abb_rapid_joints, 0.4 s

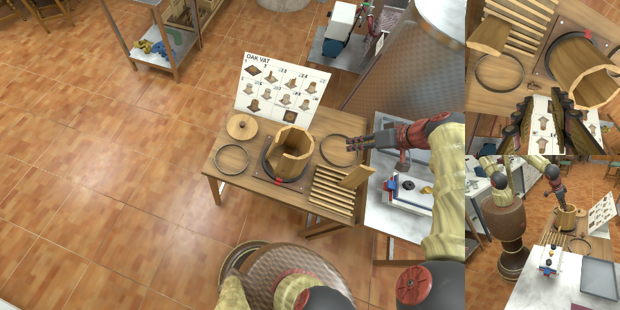R joints 6 -37 94 58 26 57 -55, 563 50 1107, 23 35 -91, -61 78 14, 27. Torso joints 289. Base. Camera 29 224 1760, 37 23 -90, 53 -85 0
MoveAbsJ [5.9,-37.5,93.5,57.5,26.2,57.2,-55.0], vmax, fine, tool0;
g_MoveTo 27.3;
Set_torso [289.1];
Set_base [0.0,0.0,0.0];

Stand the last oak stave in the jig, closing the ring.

MoveAbsJ [6.5,-31.6,91.0,52.8,20.1,62.2,-68.8], vmax, fine, tool0;
Set_base [0.1,0.0,0.0];
